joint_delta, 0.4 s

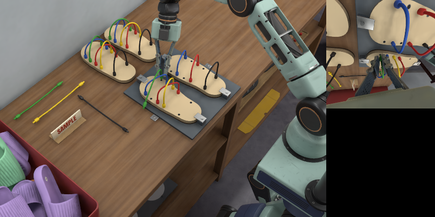R joints 16 59 7 65 15 75 -134, 592 -19 69, -22 41 -89, -89 -45 1, 10. Torso joints 353. Base. Camera -46 761 1191, 38 -46 -80, -77 -63 0

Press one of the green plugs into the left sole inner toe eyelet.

R500509501498499493498490 B500500500
